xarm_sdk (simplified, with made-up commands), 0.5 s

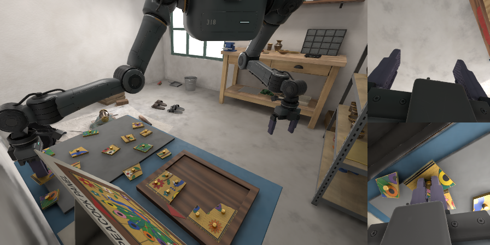R 356 -699 60, 1 0 -100, -91 -41 -1, 11. L 200 275 52, 0 0 -100, 0 -100 0, 94. Base. Camera 843 -271 496, -86 10 -49, 12 99 0
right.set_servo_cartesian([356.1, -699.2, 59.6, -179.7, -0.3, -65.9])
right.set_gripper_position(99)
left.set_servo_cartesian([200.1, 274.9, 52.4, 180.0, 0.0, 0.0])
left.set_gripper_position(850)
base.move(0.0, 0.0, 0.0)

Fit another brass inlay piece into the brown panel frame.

right.set_servo_cartesian([334.5, -576.8, 72.9, -180.0, 0.3, -67.7])
right.set_gripper_position(0)
left.set_servo_cartesian([199.8, 275.6, 52.5, 180.0, 0.0, 0.0])
base.move(0.0, 0.2, 0.0)
